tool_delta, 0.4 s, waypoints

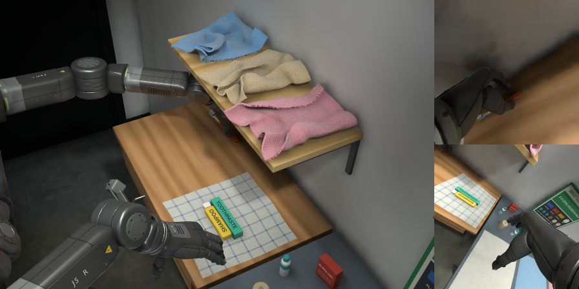R -65 783 520, 0 100 0, 89 0 45, 96, tips 15 -12 123, 21 106 124, 4 106 125, -13 107 122, -28 104 102. L 49 959 1101, 0 100 0, -87 0 -50, 31, tips 15 -24 125, 24 -70 125, 6 -70 125, -10 -40 66, -21 -39 59. Base. Camera 1771, 0 68 73, 100 1 0

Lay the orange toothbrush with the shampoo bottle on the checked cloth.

R500500500 L461505504500500500499t500500500i500500500m500500500r500500500l499500500 B500500500
